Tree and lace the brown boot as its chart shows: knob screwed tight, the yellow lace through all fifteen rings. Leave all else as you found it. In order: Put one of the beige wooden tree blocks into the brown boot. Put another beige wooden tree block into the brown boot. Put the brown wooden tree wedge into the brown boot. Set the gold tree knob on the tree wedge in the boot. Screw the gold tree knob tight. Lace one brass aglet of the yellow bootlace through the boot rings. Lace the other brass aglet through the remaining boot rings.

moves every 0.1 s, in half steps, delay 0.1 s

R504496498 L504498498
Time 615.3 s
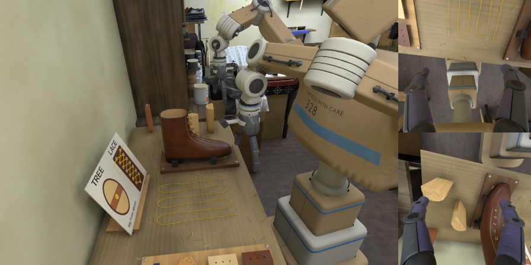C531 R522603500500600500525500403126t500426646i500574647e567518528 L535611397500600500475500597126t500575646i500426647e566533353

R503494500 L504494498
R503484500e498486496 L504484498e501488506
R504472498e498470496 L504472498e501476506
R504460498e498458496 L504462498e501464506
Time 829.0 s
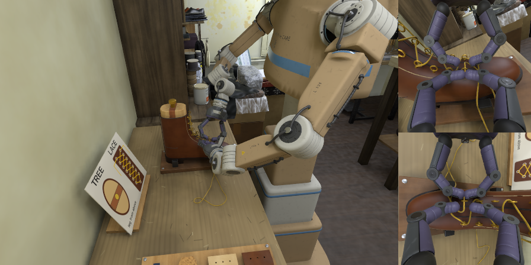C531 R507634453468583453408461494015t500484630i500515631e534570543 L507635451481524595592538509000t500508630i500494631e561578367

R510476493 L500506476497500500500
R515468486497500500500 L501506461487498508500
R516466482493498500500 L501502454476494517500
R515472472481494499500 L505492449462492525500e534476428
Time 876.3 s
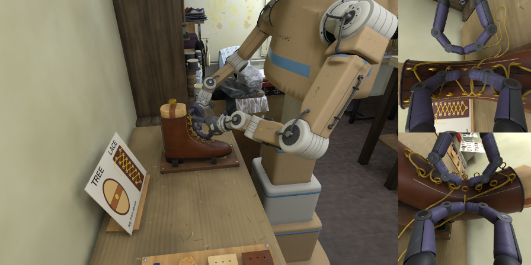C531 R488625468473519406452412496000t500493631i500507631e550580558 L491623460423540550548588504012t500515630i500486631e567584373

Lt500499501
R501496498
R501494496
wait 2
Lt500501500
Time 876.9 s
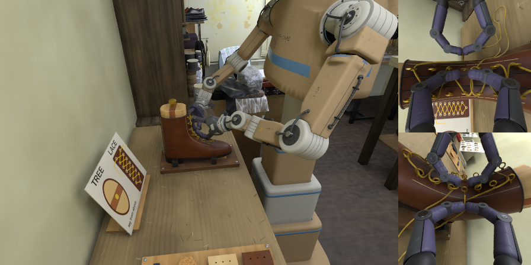C531 R487625468473519406452412496000t500493631i500507631e550580558 L491624460423540550548588504011t500514631i500486631e567584373

hold
R504498498504508501500 L501498498502502501500
R505498496512520501500 L501498498504506501500
R506498495516530502500 L501498498504510501500t500500499
R506498495518532503500 L500498497504510501500
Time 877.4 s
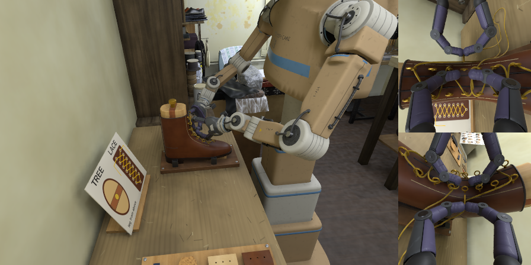C531 R487625468464524410452412496000t500493631i500507631e554582559 L491624460425539553548588504012t500514630i500486631e567584372

R506496495513526502500t500505497e533514502 L498498499506510499500
R505496494t500504497 L500498500506510499500t500501500
R503496492500504500500 L501498498506510502500
R503496492 L500498497506510502500
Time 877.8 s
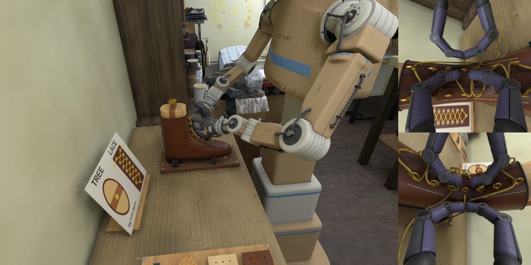C531 R488625467451531418452412496000t500493631i500507631e561585560 L491623460429536560548587504012t500514629i500486631e565582369

R505496494 L501498498504508501500
R506496492 Lt500501501
R507496490
R508496486
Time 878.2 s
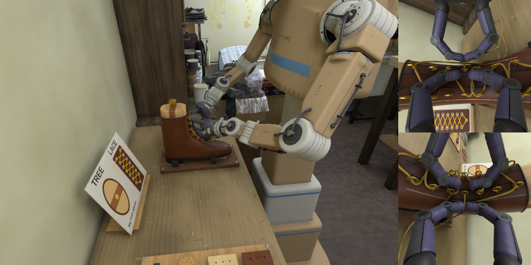C531 R488625465451530418452412496000t500493631i500507631e562585559 L491623460431535564548587505012t500515629i500486631e565581368

R508494486
R508494489
hold
hold
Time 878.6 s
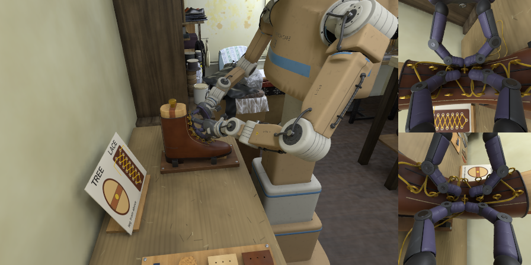C531 R490624462451530418452412496000t500493631i500507631e562586558 L491623460431535564548587504012t500515630i500486631e565581368

R501498498 Lt500501501
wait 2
R503496500
hold
L500498503
R502498497
L500498503
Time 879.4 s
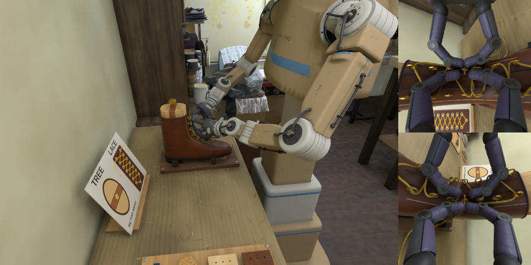C531 R490624462451530418452412496000t500493631i500507631e562586558 L491623460431535564548587504012t500515630i500486631e565581368

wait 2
Lt500499501i500501500
Lt500495500i500505500
hold
Lt500495500i500505500
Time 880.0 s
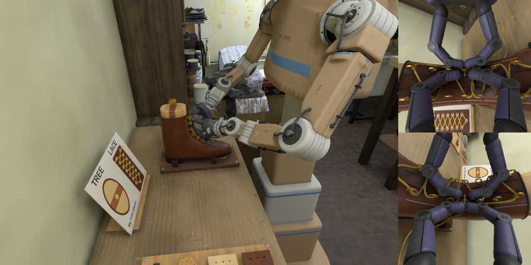C531 R490624462451530418452412496000t500493631i500507631e562586558 L491623460431535564548587504010t500513630i500487631e564581368

Lt500496500i500505500
Li500505500
Lt500502500i500505500
Li500506499
